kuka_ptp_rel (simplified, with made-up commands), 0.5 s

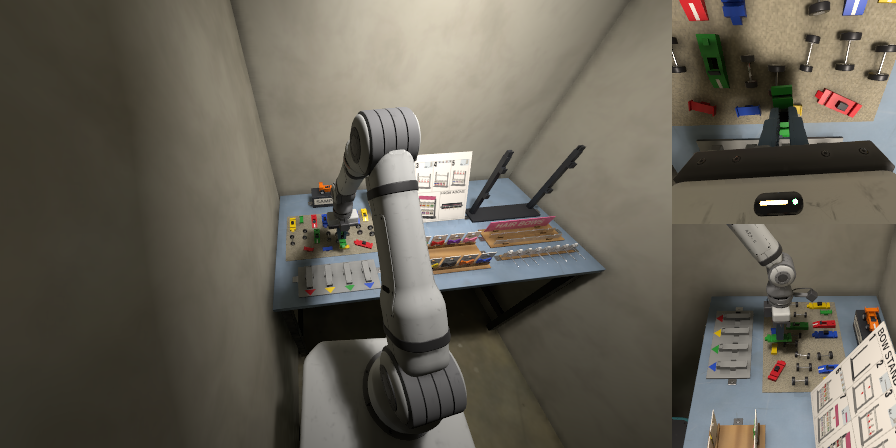R joints -10 41 107 0 33 3, 571 93 868, -1 0 -100, 13 -99 0, 11. Torso joints 532. Base. Head -3 48. Camera 3 146 1563, 67 -3 -74, -5 -100 0

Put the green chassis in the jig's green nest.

PTP_REL {A1 -1.20, A2 -7.35, A3 20.89, A4 0.56, A5 -13.65, A6 3.20}
GRIP(0.3)
